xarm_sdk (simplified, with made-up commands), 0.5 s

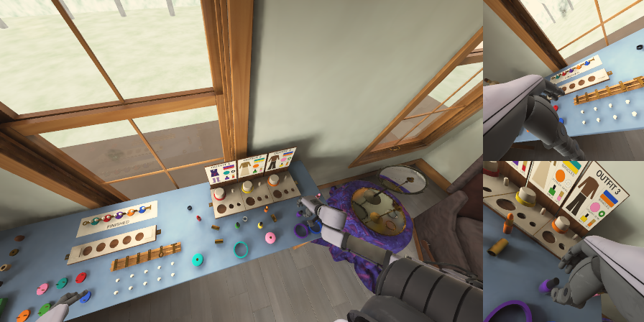R 263 -472 81, 0 0 -100, 94 -35 0, 37, tips 15 21 124, 23 73 125, 5 73 125, -11 40 67, -27 37 60. L 430 399 239, 0 0 -100, -100 0 0, 96, tips 15 12 123, 26 -105 124, 5 -106 125, -16 -106 122, -40 -102 103. Base. Camera 219 -44 909, 47 -35 -81, -59 -81 0
right.set_servo_cartesian([263.1, -471.8, 81.1, -179.9, 0.3, 69.5])
right.set_gripper_position(326)
right.move_thumb(14.9, 20.9, 124.3)
right.move_index(22.8, 72.9, 125.3)
right.move_middle(5.0, 72.6, 125.3)
right.move_ring(-11.3, 40.2, 66.6)
right.move_little(-26.9, 37.1, 59.7)
left.set_servo_cartesian([430.0, 398.6, 238.6, -180.0, -0.1, -90.0])
left.set_gripper_position(850)
left.move_thumb(15.0, 12.0, 123.1)
left.move_index(25.9, -105.4, 124.4)
left.move_middle(5.0, -106.2, 125.3)
left.move_ring(-16.1, -106.3, 121.7)
left.move_little(-39.7, -102.0, 103.2)
base.move(0.0, 0.0, 0.0)

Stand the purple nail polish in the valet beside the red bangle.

right.set_servo_cartesian([262.0, -468.3, 29.9, -180.1, 0.2, 69.4])
right.set_gripper_position(237)
right.move_thumb(14.9, 25.9, 124.3)
right.move_index(22.8, 67.9, 125.3)
right.move_middle(5.0, 67.6, 125.3)
right.move_ring(-11.3, 40.9, 66.2)
right.move_little(-27.1, 37.0, 59.7)
left.set_servo_cartesian([429.9, 399.9, 238.9, -180.0, 0.0, -90.0])
